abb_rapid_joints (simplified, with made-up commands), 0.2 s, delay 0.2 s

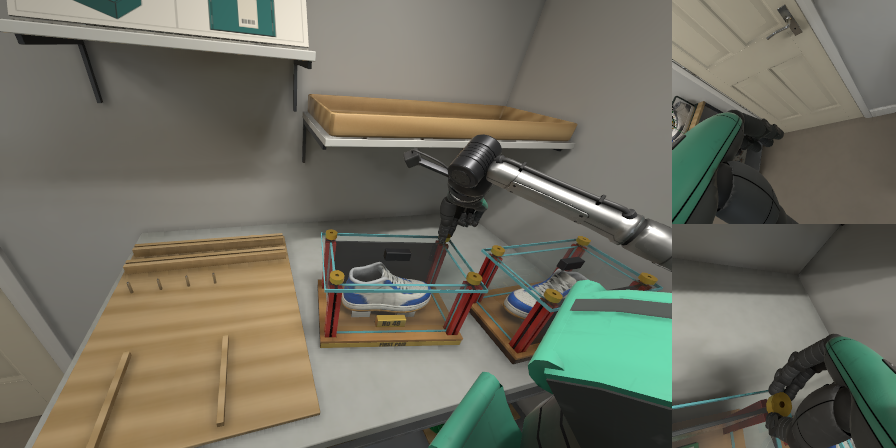R joints 105 113 -89 118 54 -91 78, 333 -597 175, 1 0 -100, 25 -97 0, 15, tips 14 31 124, 24 60 125, 7 63 125, -9 40 58, -21 41 52. L joints 94 73 -33 96 80 -108 15, 443 427 421, 0 1 -100, -100 0 0, 96, tips 15 12 123, 21 -106 124, 4 -106 125, -13 -107 122, -28 -104 102. Torso joints 237. Base. Head -42 26. Camera 129 -61 491, 61 -60 -52, -66 -75 9
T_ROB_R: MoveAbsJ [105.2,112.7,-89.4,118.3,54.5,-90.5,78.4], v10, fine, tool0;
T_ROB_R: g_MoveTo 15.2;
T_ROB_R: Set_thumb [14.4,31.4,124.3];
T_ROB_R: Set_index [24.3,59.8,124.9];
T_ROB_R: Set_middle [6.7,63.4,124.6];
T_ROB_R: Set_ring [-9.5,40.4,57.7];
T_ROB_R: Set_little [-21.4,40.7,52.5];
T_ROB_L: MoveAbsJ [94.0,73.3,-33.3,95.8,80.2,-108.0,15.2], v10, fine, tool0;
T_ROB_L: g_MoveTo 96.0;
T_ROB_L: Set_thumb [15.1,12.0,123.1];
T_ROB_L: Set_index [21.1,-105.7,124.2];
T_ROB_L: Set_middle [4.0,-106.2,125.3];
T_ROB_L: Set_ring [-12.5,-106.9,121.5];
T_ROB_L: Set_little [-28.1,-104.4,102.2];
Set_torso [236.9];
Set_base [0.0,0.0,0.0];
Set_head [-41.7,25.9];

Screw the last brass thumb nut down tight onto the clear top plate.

T_ROB_R: MoveAbsJ [103.9,107.9,-88.8,115.6,53.8,-99.5,90.4], v100, fine, tool0;
T_ROB_R: g_MoveTo 0.3;
T_ROB_R: Set_thumb [17.0,52.3,116.3];
T_ROB_R: Set_index [22.0,50.4,121.6];
T_ROB_R: Set_middle [6.0,54.4,121.2];
T_ROB_R: Set_ring [-10.3,42.2,55.8];
T_ROB_R: Set_little [-21.3,41.6,50.7];
T_ROB_L: MoveAbsJ [93.9,73.4,-33.3,95.9,80.2,-108.0,15.3], v10, fine, tool0;
Set_base [-0.1,-0.1,0.0];
